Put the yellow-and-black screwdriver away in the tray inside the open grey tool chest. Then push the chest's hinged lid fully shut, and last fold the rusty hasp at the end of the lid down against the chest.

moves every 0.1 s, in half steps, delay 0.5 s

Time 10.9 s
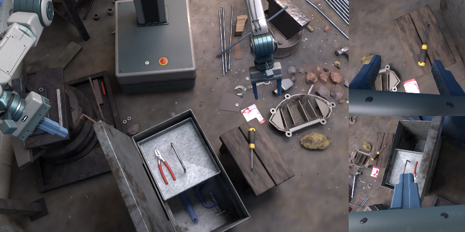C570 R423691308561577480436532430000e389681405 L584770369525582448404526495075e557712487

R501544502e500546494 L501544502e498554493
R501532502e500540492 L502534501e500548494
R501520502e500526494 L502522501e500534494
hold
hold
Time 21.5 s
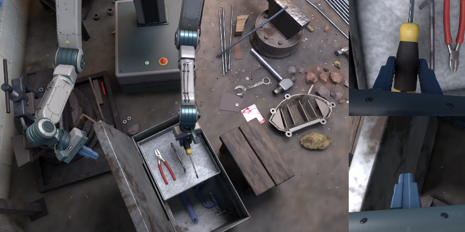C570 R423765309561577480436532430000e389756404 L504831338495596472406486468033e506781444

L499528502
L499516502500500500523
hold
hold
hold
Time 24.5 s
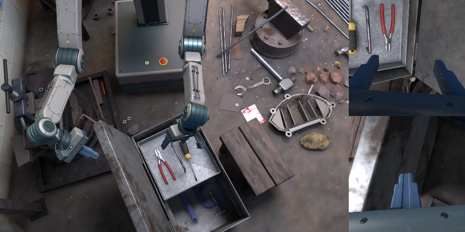C570 R424765309561577479436532430000e390756405 L489781323460588475420454463081e510766424

R562486531 L435408454500500506500
R545490524 L451430467
R531494516 L467450477499500504500
L484474490
hold
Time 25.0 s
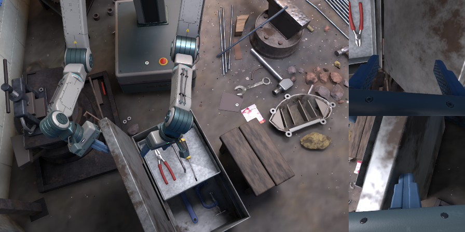C570 R435762315561577480436532430000e397760407 L472759311455586476423450462081e503748410

hold
hold
hold
hold
L501496502
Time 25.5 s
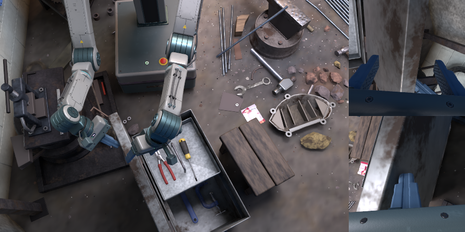C570 R442761318561577480436532430000e404762409 L464747305453585477424448462081e500734402

L503496505
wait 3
L494512498
L487530495
L476554490
L470568488
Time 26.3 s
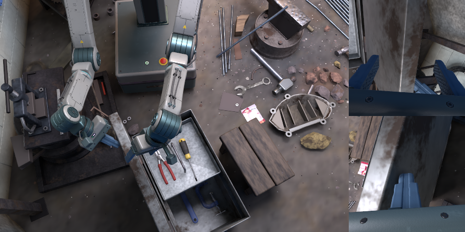C570 R442761318561577480436532430000e404762409 L464747305453585476424447462081e499734402

L472570489
L481560493498498501496
L501540502
L522520512496498501489
L555504527491496502500
L582496542485492502500
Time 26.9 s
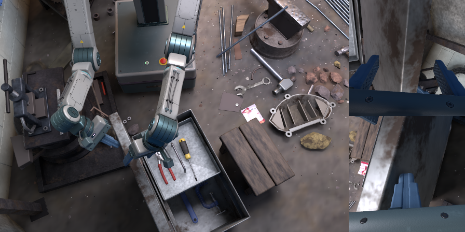C570 R442761318561577480437532430000e404762409 L460755303453585477424447462081e498734403

R504498501 L608506555481488503500
L619510560478486505500
L624522563478486505500
L622532563478486505500
L618548562478486505500
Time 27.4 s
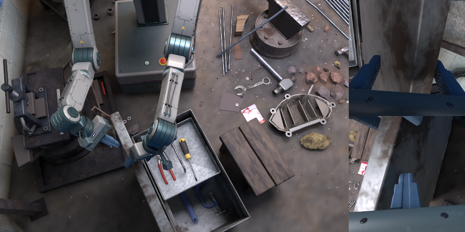C570 R442761318561576480437532430000e404762409 L461762304453584474425446462070e498739405

L611560558478486505500
L604576554479486503500
L593582547478486505500
L586594545480486505500
L578602541482486506500
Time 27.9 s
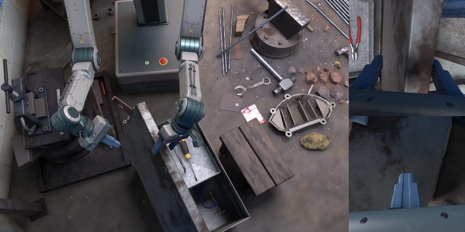C570 R443761318561577480437532430000e404762409 L485766316454577457430438464070e508763421

L569604536483486504500
L562602533483486504500
L553598528484486504500
L547592525486488505500
L540588521489490503500
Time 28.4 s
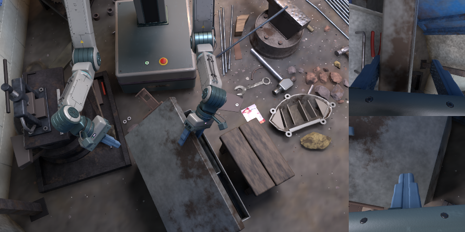C570 R443761318561577480437532430000e404762409 L507782327457568441435431468070e524781442

L535586517491492504500
L528576513493494502500
L524566512496496501500
L520548509
L520536511
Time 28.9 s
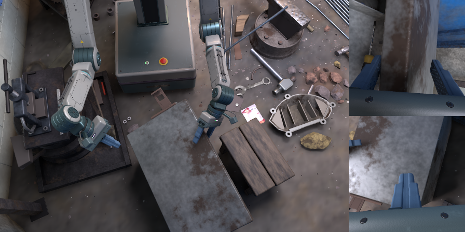C570 R443761318561577480437532430000e404762409 L520805333461560430440426470071e533788461

L520530509
L520530509
L516528508
L512530509
L507520504
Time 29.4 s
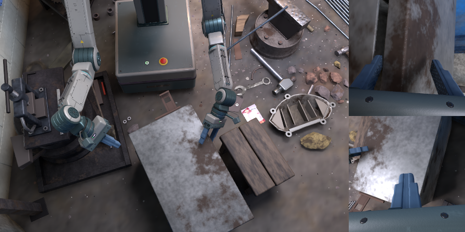C570 R443761318561577480437532430000e404762409 L526823337463556426443423471071e536790468

hold
hold
hold
L510494511
L517480521502500499491
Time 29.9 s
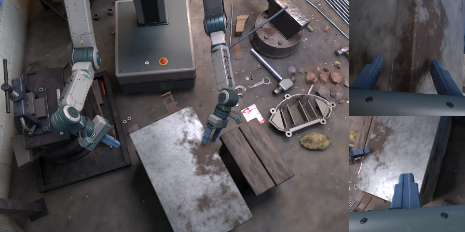C570 R443761318561577480437532430000e404762409 L529829338463556425443423471070e538790469

L519458538501502498500
L509440554499506498468
L479436573499514498500
L447436585497522495460
L424440594497526495470
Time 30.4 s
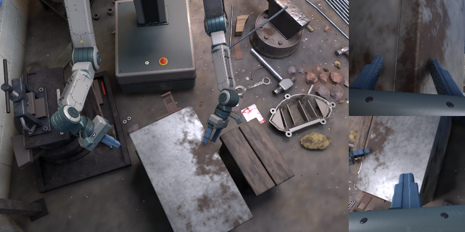C570 R443761318561577480437532430000e404762409 L530830339463555425443423471070e539790469

L413442595496528493474
L406450593497528495500
R501498502 L397462587497528495500
L385482576497526495500
L378498564497526495500
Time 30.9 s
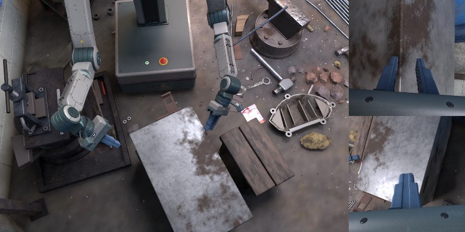C570 R443761318561577480437532430000e404762409 L527818352458556428439425477016e543791481

L378512555497524495500
L390520548497522495500
L422534538
L454548527498508499500
L479552519495498505500
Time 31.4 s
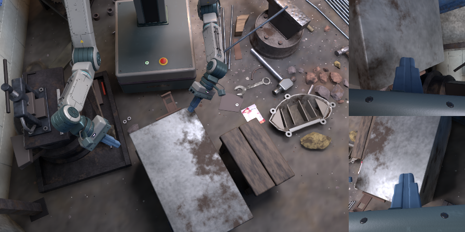C570 R443761318561577480437532430000e404762409 L505810371448557436432427491000e532794494

L487550517492492508500
L492542516489488512500
L494542515486486513500
L495542511486484515500
L496542509486484515500
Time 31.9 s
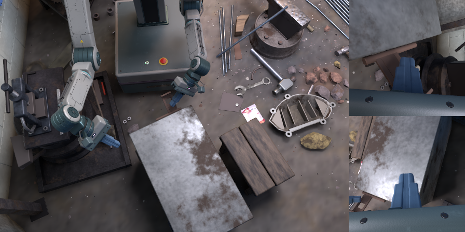C570 R443761318561577480437532430000e404762409 L487818379442557441430429501000e510794501

L499542504484482514500
L503542497484482512500
L507538489482482512500
L511536482484482512500
L514526479487484511500
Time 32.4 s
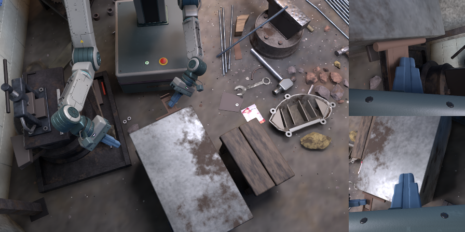C570 R443761318561577480437532430000e404762409 L485825381444546431436423501000e508793508

L515518475490488508500
L514512479493492504500
L513508483495494503500
L509504488
hold
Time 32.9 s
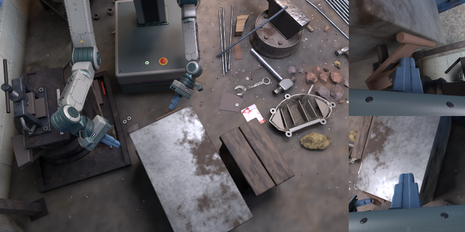C570 R443761318561577480437532430000e404762409 L486833379449531419443418504000e507792511

hold
hold
R501498502500500500540 L504492501
R499498502500500500540 L507486514498498499511
R499498502500500500540 L514474535
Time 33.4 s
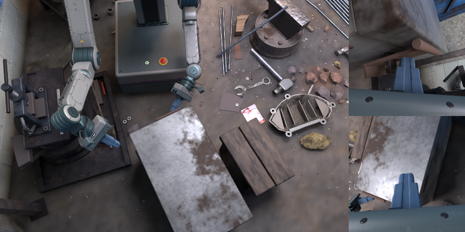C570 R443761318561577480437532430000e404762409 L488835377452526416446416505000e508793509

R499498502500500500540 L524458550498500499536
R501498502499500502540 L541438556
R502498501499500502540 L554424555500500500540
R502498501500500500530 L565416552500500500530
L566416548499500502522
R501498502 L556430539
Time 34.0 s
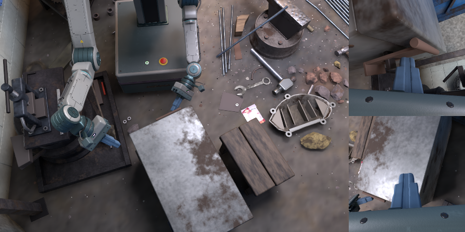C570 R443761318561576480437533430000e404762409 L488834379453526416445416505000e508792512

L540448529
L523470516
hold
L503494503
hold
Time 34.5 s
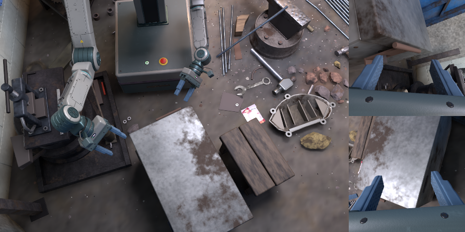C570 R443761318561577480437533430070e404762409 L501817391453526416445416505070e522789528

hold
hold
hold
hold
R500498500 L501502498
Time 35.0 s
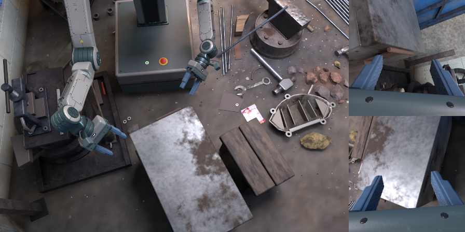C570 R443761318561577480437533430070e404762409 L504812394453526416446416505070e526788531

hold
hold
hold
hold
hold
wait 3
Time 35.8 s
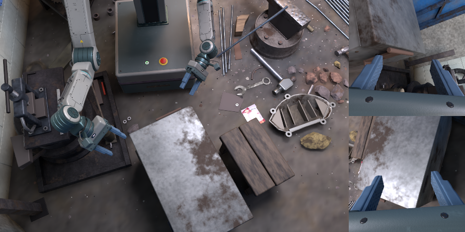C570 R443761318561577480437533430070e404762409 L504812394453526416446416505070e526788530

hold
hold
hold
hold
hold
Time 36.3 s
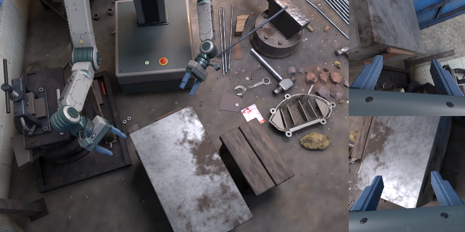C570 R443761318561577480437533430070e404762409 L504812394453526416446416505070e526788530

hold
hold
hold
hold
hold
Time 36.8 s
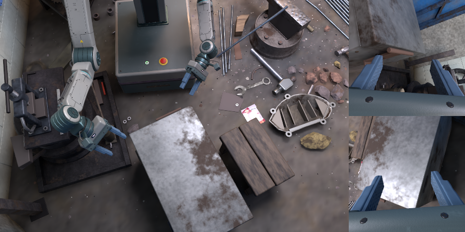C570 R443761318561577480437533430070e404762409 L504812394453526416446416505070e526788530

done
